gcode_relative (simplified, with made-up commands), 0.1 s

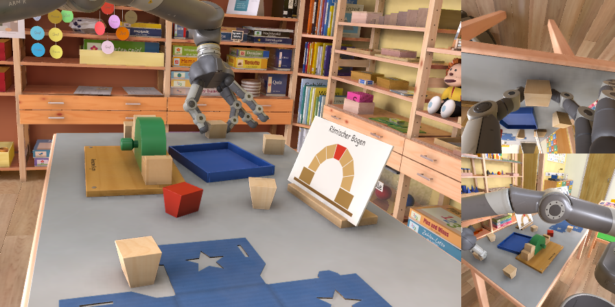R 665 383 773, 8 -43 -90, 98 19 0, 39, tips 0 -33 176, 30 118 163, 0 29 178, -30 121 160. Base. Camera 455 -793 1041, 20 94 -28, 98 -19 7

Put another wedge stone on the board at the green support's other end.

G91 G1 X-3.1 Y-6.1 Z7.1 A0.2 B-0.4 C0.0 S23.5
M100 (thumb) 0.0 1.4 -1.2
M100 (index) 0.0 -3.2 1.8
M100 (middle) 0.0 -1.9 -1.2
M100 (ring) 0.0 -2.7 2.3
